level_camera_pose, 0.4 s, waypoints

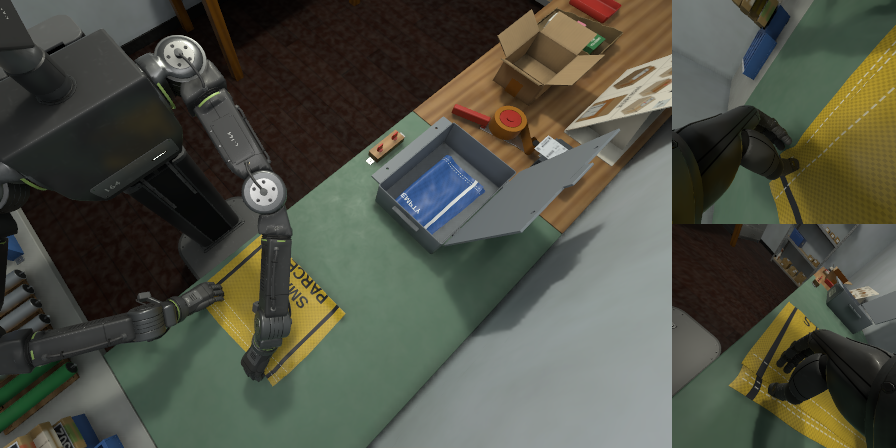R -366 923 126, 3 100 2, 72 -3 69, 23, tips 13 22 105, 18 58 105, 4 58 105, -11 58 103, -23 60 92. L -203 923 -42, 13 98 -14, 72 1 70, 20, tips 12 -23 105, 18 -56 106, 4 -56 105, -11 -56 102, -23 -58 91. Base. Camera 951, 0 94 35, 100 1 0
R408731282503600502572497569023t500500500i500500500m500500500r500500500l500500500 L449731240513598486572501570020t500500500i500500500m500500500r500500500l500500500 B500500500

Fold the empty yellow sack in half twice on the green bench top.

R407731281505600505571493570031t500496500i500504500m500504500r500503500l500503500 L445731243511599489571500570026t500504500i500497500m500498500r500497500l500497500
